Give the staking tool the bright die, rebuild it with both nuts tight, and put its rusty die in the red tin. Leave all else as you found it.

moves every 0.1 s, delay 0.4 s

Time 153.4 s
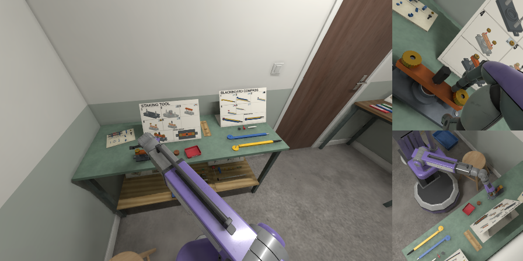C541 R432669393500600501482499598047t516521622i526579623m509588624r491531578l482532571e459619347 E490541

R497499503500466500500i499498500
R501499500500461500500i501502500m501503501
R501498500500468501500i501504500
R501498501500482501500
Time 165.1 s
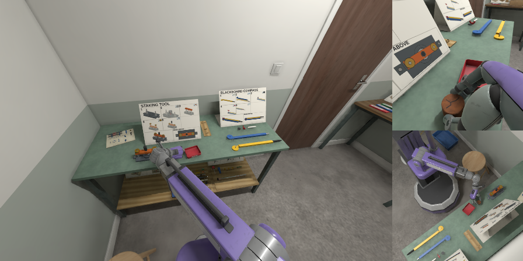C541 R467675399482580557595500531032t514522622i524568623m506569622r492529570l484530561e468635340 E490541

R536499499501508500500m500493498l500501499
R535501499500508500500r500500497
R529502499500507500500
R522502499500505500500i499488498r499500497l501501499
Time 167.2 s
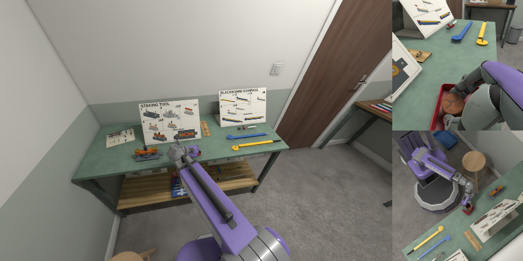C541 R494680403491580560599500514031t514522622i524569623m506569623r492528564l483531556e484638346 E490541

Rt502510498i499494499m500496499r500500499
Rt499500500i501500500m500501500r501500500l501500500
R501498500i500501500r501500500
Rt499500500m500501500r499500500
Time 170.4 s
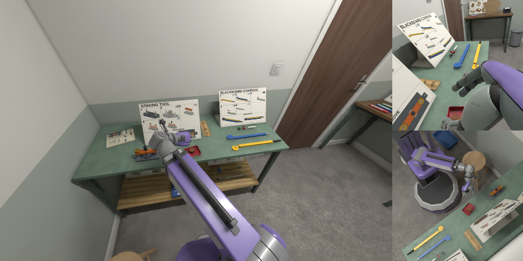C541 R483636392490571570599500514046t515517622i524578623m506578623r492531578l482533570e477607331 E490541

hold
hold
hold
hold
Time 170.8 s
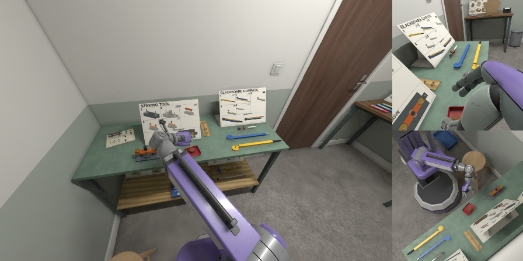C541 R483636392490571570599500514046t515517622i524578623m506578623r492531578l482533570e477607331 E490541

done
